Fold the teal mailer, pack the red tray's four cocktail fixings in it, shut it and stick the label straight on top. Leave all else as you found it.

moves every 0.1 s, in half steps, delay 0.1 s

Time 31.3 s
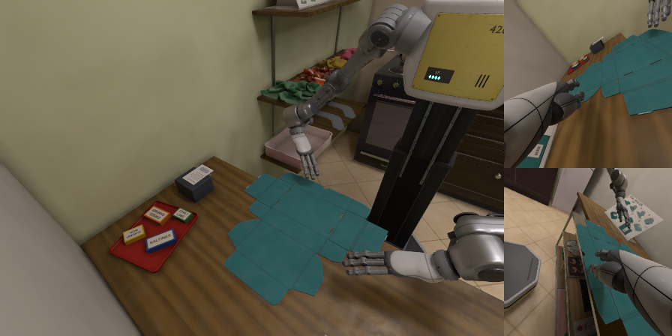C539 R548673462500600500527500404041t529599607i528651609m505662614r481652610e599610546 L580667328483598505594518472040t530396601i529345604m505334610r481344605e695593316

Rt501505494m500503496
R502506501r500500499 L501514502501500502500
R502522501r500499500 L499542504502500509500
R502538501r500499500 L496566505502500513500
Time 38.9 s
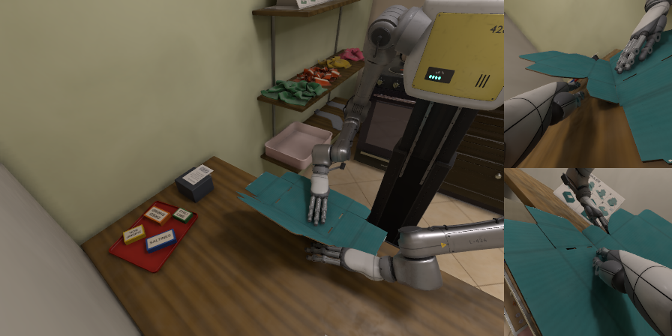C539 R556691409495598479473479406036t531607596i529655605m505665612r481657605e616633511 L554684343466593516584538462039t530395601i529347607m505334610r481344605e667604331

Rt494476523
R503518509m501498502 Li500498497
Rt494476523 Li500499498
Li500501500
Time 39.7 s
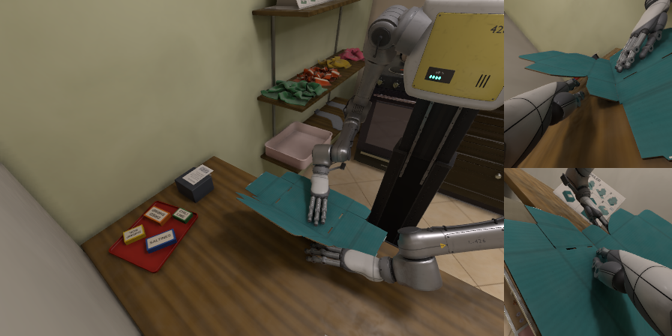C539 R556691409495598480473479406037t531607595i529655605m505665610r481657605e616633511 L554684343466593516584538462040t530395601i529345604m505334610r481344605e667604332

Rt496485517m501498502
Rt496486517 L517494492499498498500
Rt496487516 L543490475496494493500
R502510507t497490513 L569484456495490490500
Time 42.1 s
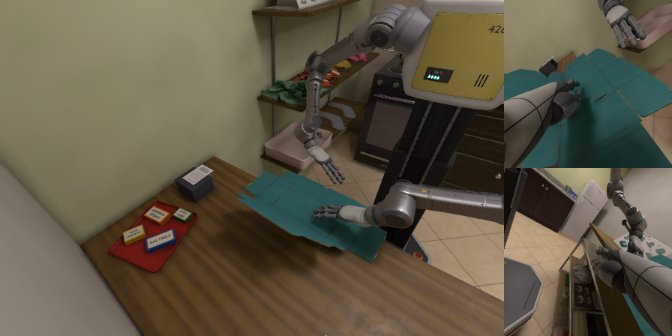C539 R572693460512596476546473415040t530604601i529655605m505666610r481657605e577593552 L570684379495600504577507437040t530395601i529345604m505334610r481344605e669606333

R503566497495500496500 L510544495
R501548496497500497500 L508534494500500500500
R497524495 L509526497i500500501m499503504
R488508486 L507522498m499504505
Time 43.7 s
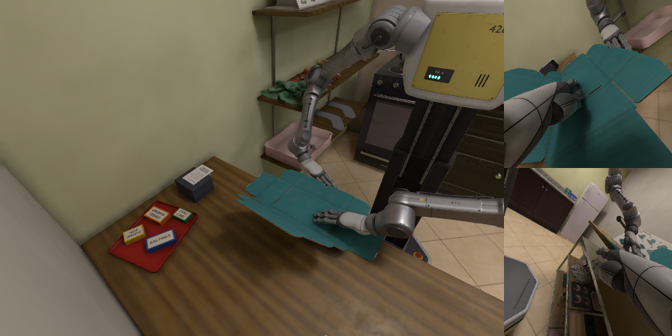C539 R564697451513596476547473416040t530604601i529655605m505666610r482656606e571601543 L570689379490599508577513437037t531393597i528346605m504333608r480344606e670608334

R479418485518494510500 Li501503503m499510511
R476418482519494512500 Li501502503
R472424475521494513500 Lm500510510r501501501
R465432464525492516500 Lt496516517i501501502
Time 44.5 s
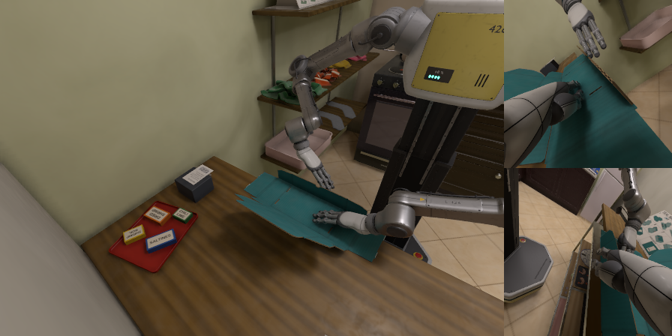C539 R549674440494599509557511419040t530604601i529655605m505666610r487655607e551592534 L570689379490599508577513438038t531394597i529346606m504334609r481345606e670608334

R476502470512500508500r490504496 Lt497512514i500499499r501500499
Rr489502497 Lt497510513m501511511
R508502507497504497500r491501499e514506510 Lt496513516r501499500
R522502523490506493500r491500499 Lt497512514m501512512r500499500
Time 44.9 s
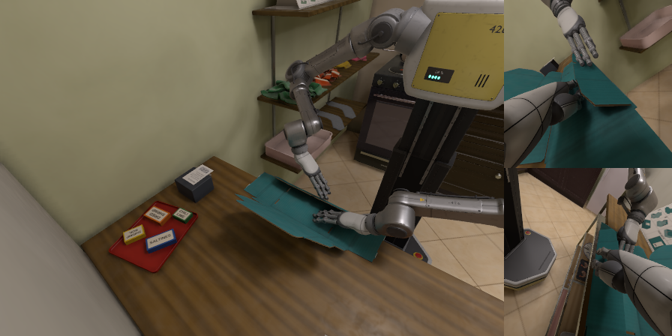C539 R547674437491599512558515420040t530604601i529655605m505666610r483659602e549594530 L570689379490599508577513438038t531393596i529345604m504333608r482344605e670608334

R538510541481508486500r491499501 Lt497510512m501512513r500500501
R551526553474508482500 Lt497509511m501513513
R552540555472510481500r496498502 Li500499499r499501500
R548550550474510482500r498497503 Lt498508511m501514514r499500499
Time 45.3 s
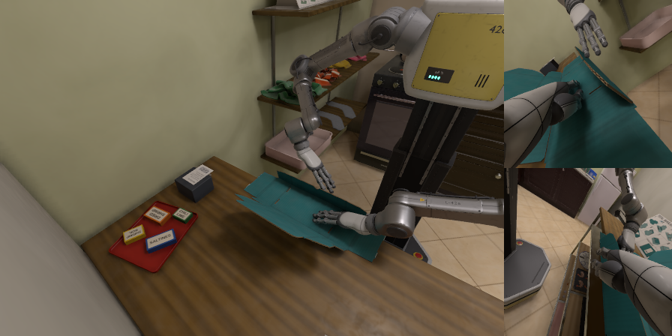C539 R556679445502600496554495416040t530604601i529655605m505666610r476658603e557590542 L570689379490599508577513438039t531393596i529344604m504333608r481343605e670608334

R534540533479508485500 Lt498507510r499500500
R516522515r505499501 Lt498506508i500500499m501515515
R505506504r506500501 Lt499504506
Rr505500500 Lt499504505
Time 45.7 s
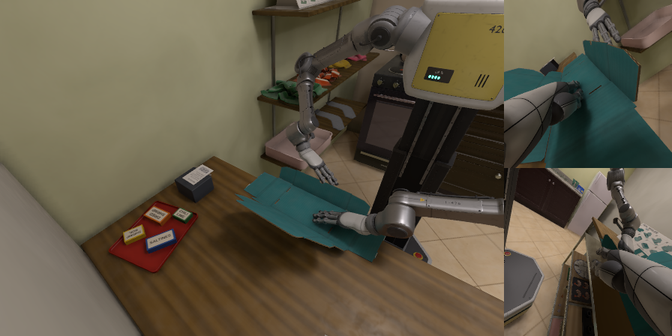C539 R560684449508599486551484415040t530604601i529655605m505666610r479656605e561590545 L570689379490599508577513438037t531392596i529345605m505332608r481343605e670608334

Lt499503505i500500499m501516516
Lt499503504i499501501
R499498502 Lt499502504i500500499m501517517r501501501
R483500514500498500500
R462500528500496500500 Lt499502503i500499498m501518517
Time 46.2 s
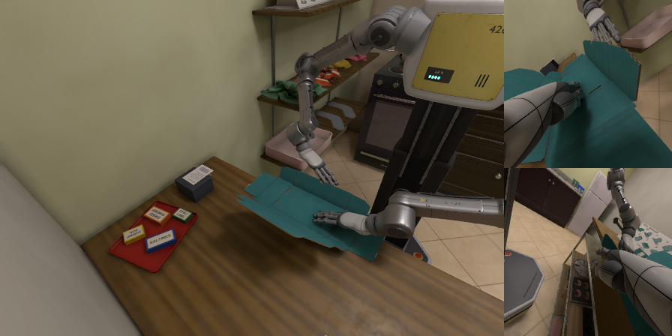C539 R559684450508599487551484416040t530604601i529655605m505666610r481656605e560589545 L570689379490599508577513437036t532391595i529345605m504333608r481343605e670608334

R444500540500494500500 Li500499498m501518517
R437500544502494501500 Lt499503504i500499498m501519518
R434502547502496501500 Lt499505505i500499497r500501501
R434502547502496501500 Lt499505506i500499496m501519518
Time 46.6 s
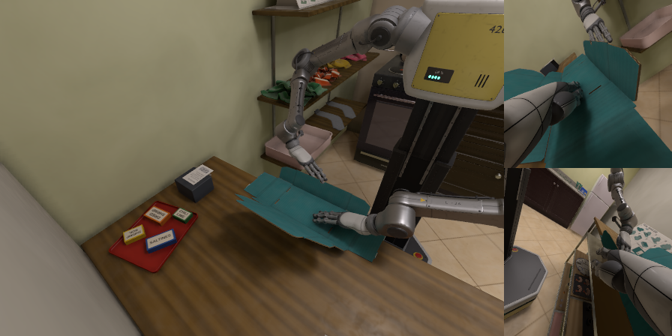C539 R546685459508599487554485418040t530604601i529655605m505666610r481656605e557585545 L570689379489599508577513437036t532391596i529345605m504333608r481344605e671608334

R434502547502494501500 Li500498495m501520518
R434500547502494501500 Li500498496
R434500547502496501500 Li500501501
R436500546501496502500 Lt499504505i500502504m502520519
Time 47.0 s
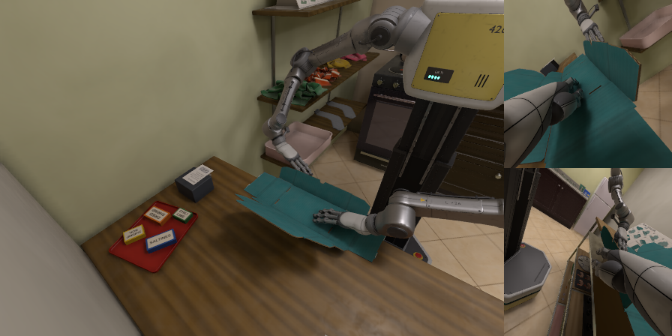C539 R532685469509599488557485420040t530604601i529655605m505666610r481656605e555584544 L570689379489599508577513437038t531392596i529343601m504333609r481344605e671608334

R439502544501494502500 Lm502521519
R442500541 Lt499503505
R450498527504496501500 Lt499503504
R458492508 Lt499503504m502522519
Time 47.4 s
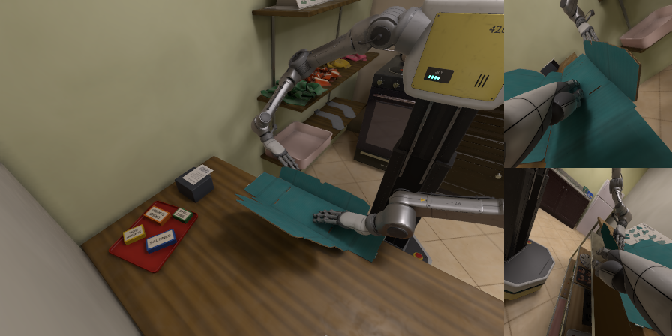C539 R520685477508599488560486421040t530604601i529655605m505666610r481656605e553585540 L570689379489599508577513437036t532391596i529345604m504333609r481344605e671608334

R460482482505498504500
R456472458507498504500r500499501 Lt499502503m502522520
R458464439508496507500e457488462 Lm502522520
R463462427508494507500r498500501e456488458 Lm502523520
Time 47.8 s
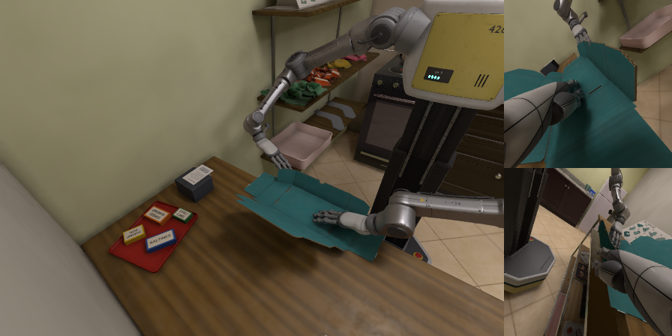C539 R511681470506600493562490422040t530604601i529655605m505666610r483655607e546584535 L570689379489599508577513437036t532392596i529345604m504333608r481344605e671608334

R482466420508494507500r498500500 Lr499500500
R504474416507492506500r498502498
R529488423507492506500m498501498 Lm502524521
R547502435505492506500m498502498r500501499
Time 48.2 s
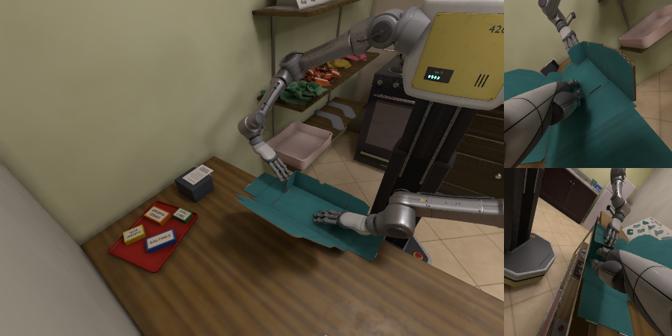C539 R510676454502600499567498426039t530604601i529654605m505665611r480657605e541584528 L570689379489599508577513437036t532392596i529345604m504333609r480344605e671608334

R557518456503492505500 Lr501500500
R553522476501494502500 Lm502525521
R536516490i501501499m501499501
R516506496
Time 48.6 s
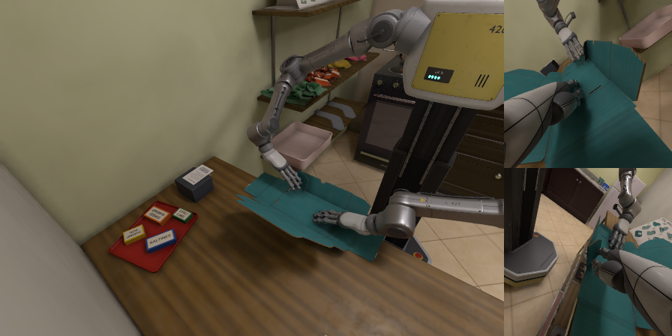C539 R520679448500600500570500429040t530604601i528655605m504666610r481656605e542587527 L570689379489599508577513437036t532392596i529345604m504333609r481344605e671608334

hold
Ri501500500 Lm502525521
Lm503526522
R499482502500504500500i501500500
R496450505500514500500
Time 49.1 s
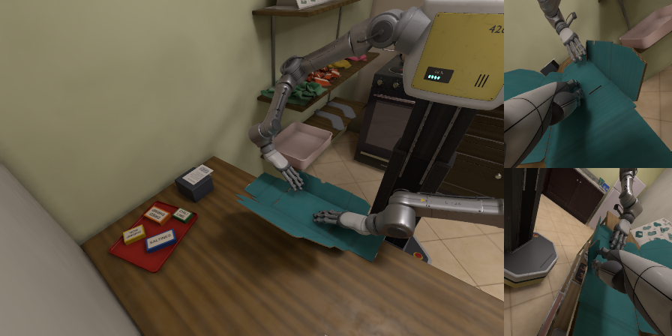C539 R520680448500600500570500428040t530604601i529655604m505665610r481656605e542587527 L570689379489599508577514437036t532392596i529345605m505334609r481344605e671608334

R491424510500524500500
R481414515498532499500
R462428522496536499500e499434539
R438456534494536498500e501458525 Lm502527522
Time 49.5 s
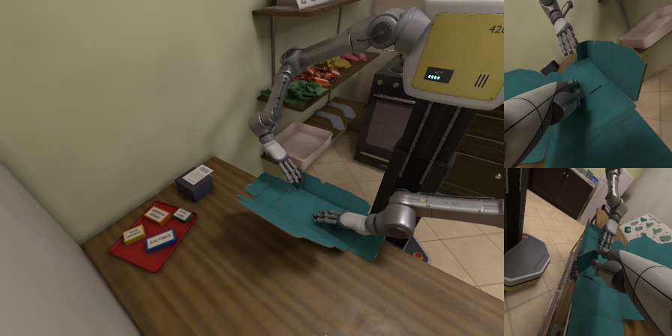C539 R517665450500600499556499417040t530604601i529655604m505665610r481656605e542574536 L570689379489599508577514438036t532392596i529345605m505334609r481344605e671608334

R418484543493534496500
R408502550493532496500i499500500 Lt499503503
R412510545492528498500 Lm503527523
R424516532494522498500 Lt499502503
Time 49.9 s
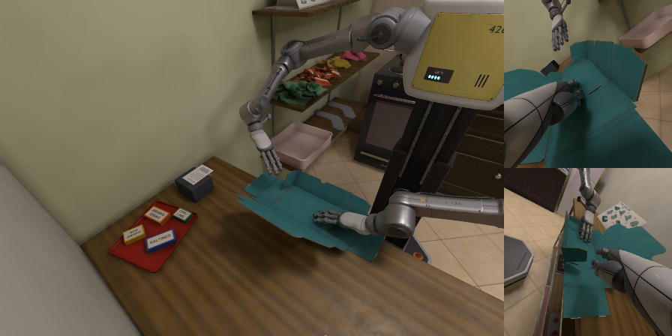C539 R500662459502600494534494406040t530604601i529655604m505665610r481656605e543574537 L570689379489599508577514438037t531392596i529345605m505334609r481344605e671608334

R435524508496516501500
R444536479498510501500
R447548455498506501500 Lt500501501
R445558440498504499500
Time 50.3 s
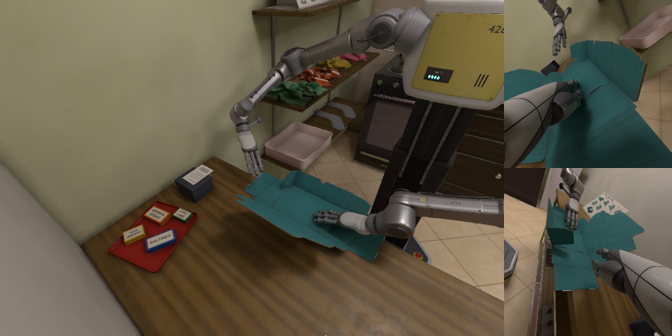C539 R487668459503599490524490404040t530604601i529655604m505665610r481656605e541584527 L570689379489599508577514438036t531392596i529345605m505334610r481344605e671609334

R443562433496504501500
R443562433496504501500
R451554440498504501500 Lt500500501m502528522
R467540450
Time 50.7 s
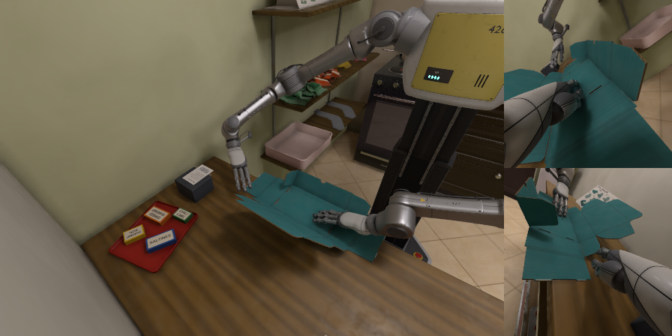C539 R475681446504599486521486403040t530604601i529655604m505665610r481656605e535596502 L570689379489599508577514438037t531392596i529345605m505334609r481344605e671609334

R491526462 Lt500499500
R520510468501496502500 Lt500502502
R539498474499494502500e508504521 Lt500502502
R546492480499492502500
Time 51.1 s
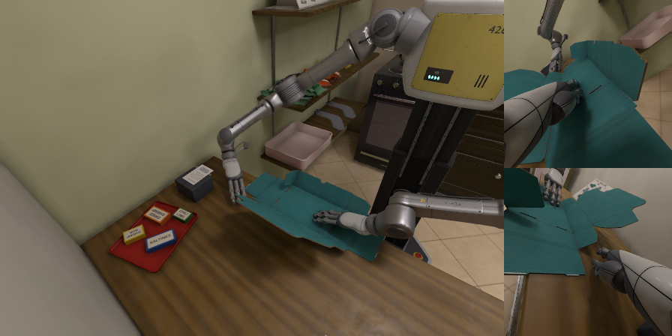C539 R474686438503599487522486403040t530604601i528655604m505665610r481656605e535598497 L570689379489599508577514437035t532391596i529345605m505334610r481344605e671609334

R542484492500492500500 Lm502528522
R543474504500492500500i502500500 Lt499503503
R545462518504490501500i503500499 Lt499505506m502527522
R557456525508488502500 Lt499504505
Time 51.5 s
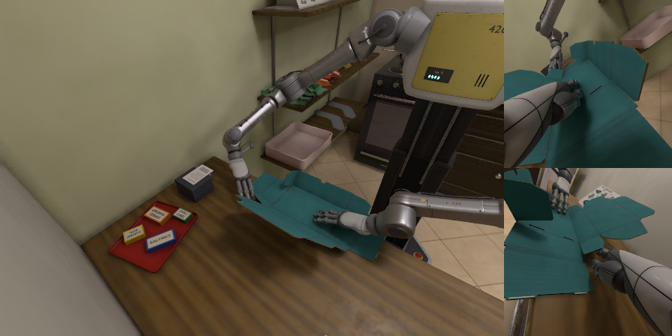C539 R482682437503599487527487405040t530604601i528655605m505665610r481656605e537595509 L570689379488599508577514438036t531392596i529345605m505335610r481344605e671608334

R569458521510484503500i502501499 Lt499503504
R578468504511482505500 Lt499502503m502526521
R578482484512478503500
R572500463512476503500i502500500
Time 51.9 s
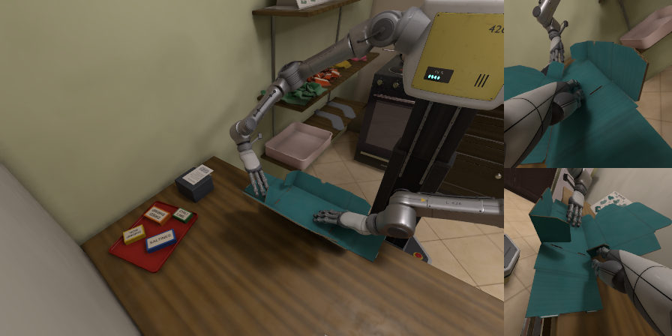C539 R496675440501600495538495408040t530604601i529655604m505665610r481656605e539589520 L570689379488599508577514438037t531393597i529345605m505335610r481344605e671608334

R555514448508478502500 Lt500502502m502525521
R541526447504482501500i499500500e490522457
R525526459500486500500m500501499
R510514480 Lt500501502m501526522
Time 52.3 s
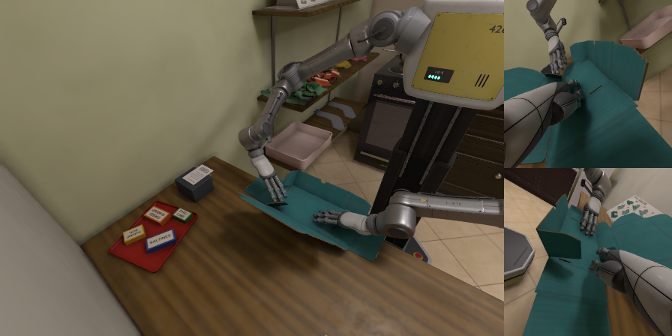C539 R507679431500600500551500414040t530604601i530655604m505665610r481656605e537592514 L570689379489599508577514438037t531393596i529345605m505334610r481344605e671609334

R504502493500498500500
Lt500500501
hold
R505486506500502500500 Lt500501501
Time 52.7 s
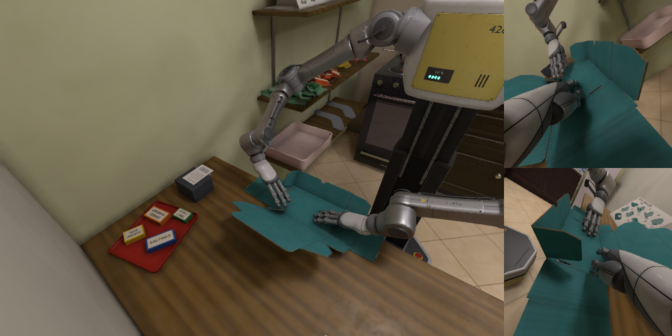C539 R507680430500600500552500415040t530604601i529655604m505666610r481656605e537593513 L570689379488599508577514438036t531392596i529345605m505334610r481344605e671608334

R509456517500506500500
R516426530500510500500
R520410537500512500500 Lt500500501
R519416541500512500500 Lt500499500
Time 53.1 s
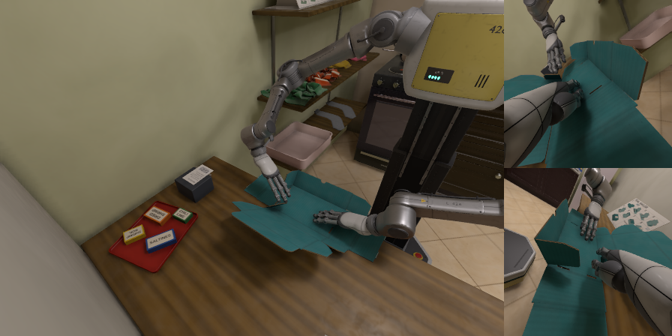C539 R509670434500600500548500412040t530604601i529655604m505666610r481656605e538583524 L570689379488599508577514437036t531392596i529345605m505334610r481344605e671608334

R510436545 Lt500501501
R496462555497500497500 Lt500501500
R479490571493494494500
R467506588492490493500 Lt499503505m501527522
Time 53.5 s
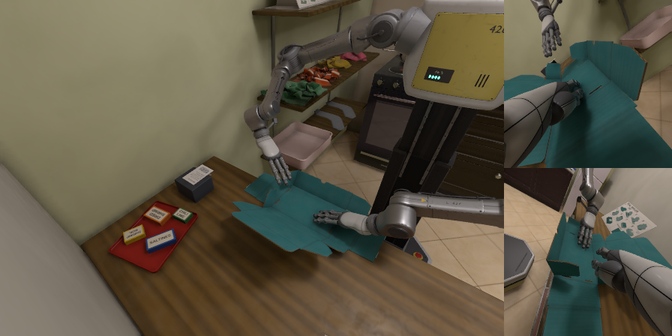C539 R510658444500600498545498411040t530604601i529655604m505666610r481656605e540574533 L570689379488599508577514438036t532392596i529345605m505334610r481344605e671609334

R462514601492488493500
R463514604492486493500 Lt499502503
R468512599492484493500 Lt499504505
R480514588493484496500 Lt499505506
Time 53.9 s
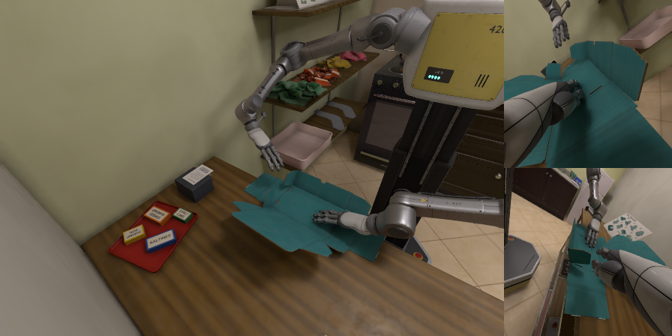C539 R502661464505599491553490416040t530604601i529655604m505666610r481656605e543575537 L570689379488599508577514437036t531392597i529345605m504335610r481344605e671608334

R499522573495488496500
R518540558495496494500 Lt498505507
R535562550493504494500e525532507 Lm502526520
R543576546492510493500 Lt498507508
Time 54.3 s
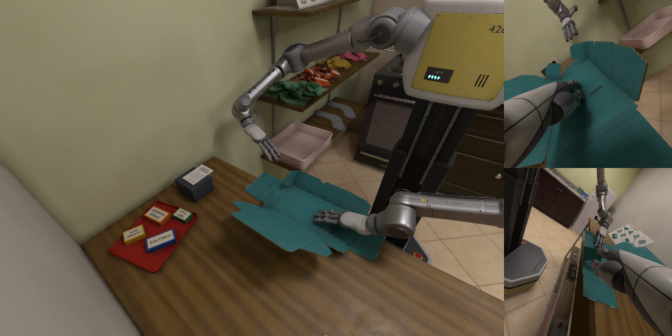C539 R503667478510599486558483420040t530604601i529655604m505666610r481656605e547579539 L570689379488599508577514437036t531392597i529345605m504335611r481344605e671608334

R541580544493514494500 Lt498506507m502525520
R535578537493512494500 Lt498508509m502525520
R524574524495508496500 Lt498507508
R512574510494504498500 Lt498507509
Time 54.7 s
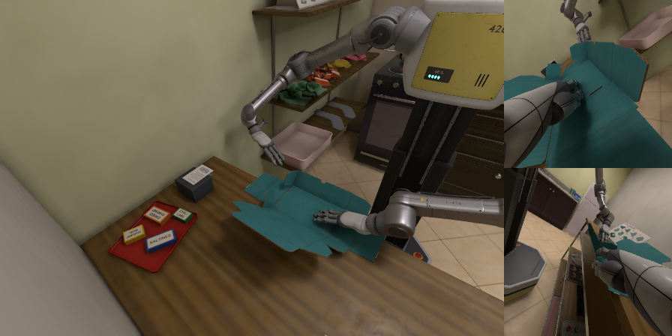C539 R511683486513597479550475417040t530604601i529655604m505666610r481656605e553590537 L570689379488599508577514437037t531393598i529345605m504336611r481344605e671608334

R504580501494502498500 Lt498506508m502524520
R501576496497500497500 Lt498507509
R502556494499500498500 Lt497509510m502523519
R498532493 Lt497510511
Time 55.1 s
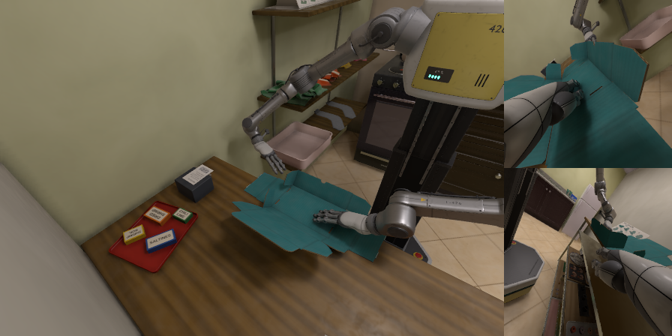C539 R512699486515596475548471417040t530604601i529655604m505666610r481656605e552602524 L570689379489599508577514437036t531393598i529345605m504336611r481344605e671608334

R493512489 Lt498509510
R485500481 Lt497510511m502522519
R476496470 Lt497512512
R470496462 Lt497512513m503522518
